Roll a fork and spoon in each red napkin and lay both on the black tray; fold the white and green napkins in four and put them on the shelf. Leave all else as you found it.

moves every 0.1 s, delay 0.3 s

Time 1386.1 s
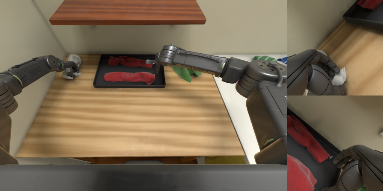C557 R520622377492599510500490600054t512506605i518573605m503572605r489573602l476575592e584567305 L395643383500600501490501401026t512480605i518441605m504441605r489441602l477440592e398569291 E500557

Lr500500501
L501502498
hold
Lt501500500
hold
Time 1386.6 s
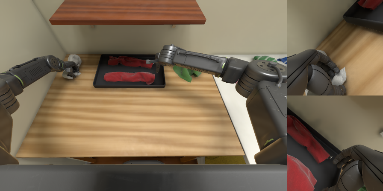C557 R520622377492599510500490600054t512506605i518573605m503572605r489573602l476575592e584567305 L395643383500600501490501400026t512480605i518441605m503442605r489441602l477440592e398570291 E500557

Lr500499500
hold
Lt501499500i500501500m500500501r500501500l500501500
L501501497r500501500
Lt501498500m500499501r500504500l500504500
L501502496t501487497i500506498m500502499r500505500l500505500
L501502495t502477493i499512497m500505499
L501501494t503472488i499515495m500507498r500503500l500503500
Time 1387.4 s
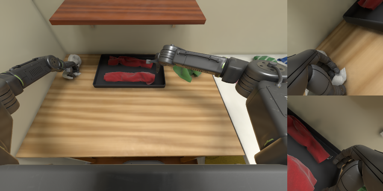C557 R520622377492599510500490600054t512506605i518573605m503572605r489573602l476575592e584567305 L395643383500600502490502401025t513479605i518442605m503442605r489443602l477441592e398570291 E500557

L500501494499500500500t502480491m500507499r500503500l500502500
L500501494i500509497m500506499r500503500l500503500
L500501494r500503500l500503500
L501501494t502488494i500511496m500505499r500503500l500503500
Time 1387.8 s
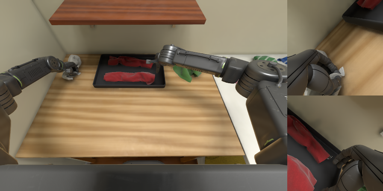C557 R520622377492599510500490600054t512506605i518573605m503572605r489573602l476575592e584567305 L395643382500600501490501401000t514460599i517451603m503447603r489447602l477445592e397570291 E500557

L500501494l500503500
L500501495t502487493i499512496m500504499r500502500
L500502495r500502500l500502500
L501502495t501486493i499513496m501504499l500502500
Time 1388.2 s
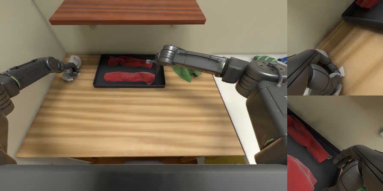C557 R520622377492599510500490600054t512506605i518573605m503572605r489573602l476575592e584567305 L395643381500600501490501401000t514459599i518451603m503451603r490451602l477449592e396569290 E500557

Lr500502500
L500502496
Lt502484492i499514495m500505499r500502500l500502500
hold
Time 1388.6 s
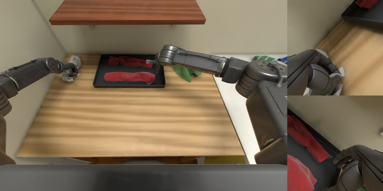C557 R520622377492599510500490600054t512506605i518573605m503572605r489573602l476575592e584567305 L395643380500600501490501400000t514460600i517452604m504452603r490453602l477452592e395569289 E500557

hold
Lt502483491i500515494m501506498r500502500l500502500
hold
hold
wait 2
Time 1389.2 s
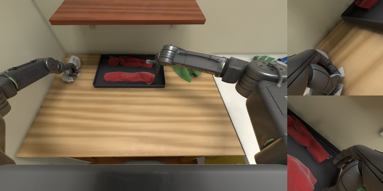C557 R520622377492599510500490600054t512506605i518573605m503572605r489573602l476575592e584567305 L394643380500600501490501401000t514460601i517452605m504453604r489456602l477455592e395569289 E500557

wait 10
L501499497
L502495497500499500500
L502490498500497500500
L503484499501496500500t502482490
L504481499501496500500
L505480499502496500500
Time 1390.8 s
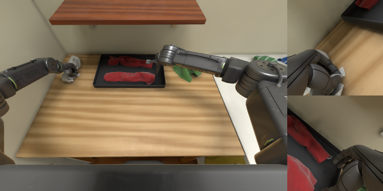C557 R520622377492599510500490600054t512506605i518573605m503572605r489573602l476575592e584567305 L395642379500600501491501400000t514460601i518452605m504453604r490456602l477455592e394567288 E500557

L505479500502495500500i499516493
L507477501502494500500
L508475500502493500500
L510473500503492500500
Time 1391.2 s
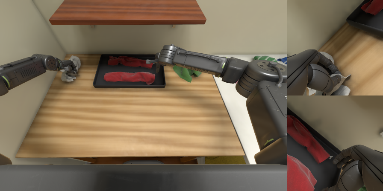C557 R520622377492599510500490600054t512506605i518573605m503572605r489573602l476575592e584567305 L396637379500600503496503400000t514460601i518452605m504452604r490456602l477455592e392564287 E500557

L512472501504491500500
L512471501504491500500e497487499
L513472501504491501500e499487502
L513472501503491501500
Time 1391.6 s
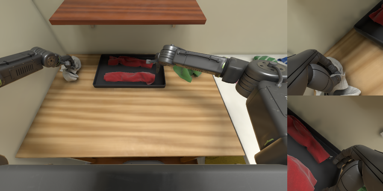C557 R520622377492599510500490600054t512506605i518573605m503572605r489573602l476575592e584567305 L399627380500600506506506400000t514460601i517452605m504453604r490456602l477455592e389558285 E500557

L513475501503491501500
L512477501503492500500
L510481501502493500500
L507484501502495500500
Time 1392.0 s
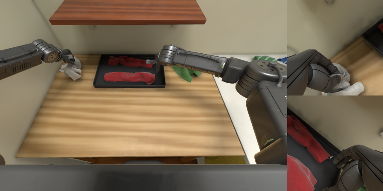C557 R520622377492599510500490600054t512506605i518573605m503572605r489573602l476575592e584567305 L403618381498599510517510402000t514460601i517452605m504453604r490456602l477455592e388553284 E500557

L505490500
L503495499
hold
hold
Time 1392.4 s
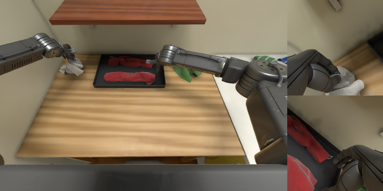C557 R520622377492599510500490600054t512506605i518573605m503572605r489573602l476575592e584567305 L405612382497599513523513404000t514460601i517452605m504453604r490456602l477455592e388552284 E500557

hold
hold
hold
hold
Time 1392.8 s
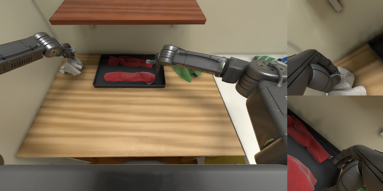C557 R520622377492599510500490600054t512506605i518573605m503572605r489573602l476575592e584567305 L405612382497599513523513404000t514460601i517452605m504453604r490456602l477455592e388552284 E500557

hold
L501499499500499501500
hold
hold
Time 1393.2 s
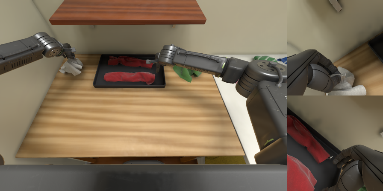C557 R520622377492599510500490600054t512506605i518573605m503572605r489573602l476575592e584567305 L405612382497599513523513404000t514460601i517452605m504453604r490456602l477455592e388552284 E500557

B499500500
B493500500
B481500500
B468500500
